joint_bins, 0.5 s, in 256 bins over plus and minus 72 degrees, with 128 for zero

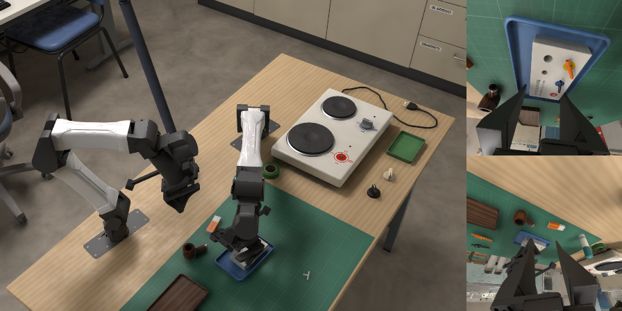R joints 44 -30 122 63 92 -7, 211 -170 143, 33 27 -91, -76 65 -8, 42. L joints 49 54 47 60 75 -37, 392 -116 26, 1 -41 -91, 100 2 0, 64. Camera 966 -694 1212, -51 50 -70, 71 71 -2

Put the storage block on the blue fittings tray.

128 128 128 128 128 128 141 128 112 130 133 128 128 244
